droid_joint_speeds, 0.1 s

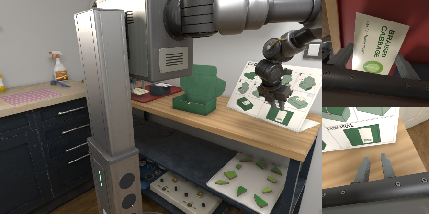R joints 94 45 -124 122 -49 -46 -22, 529 -300 119, 57 -3 -82, -4 -100 0, 26. L joints 91 78 -122 93 -58 -2 20, 372 605 51, 0 0 -100, 99 11 0, 95. Torso joints 849. Base. Camera -388 -677 429, 57 75 -33, 79 -61 -3

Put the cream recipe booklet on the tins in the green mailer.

[0.00, -0.03, 0.00, -0.03, -0.02, 0.02, 0.02, 0.76, 0.07, -0.15, 0.22, 0.67, -0.35, -0.12, 0.88, 0.27, -0.001, 0.000, 0.000, 0.00]
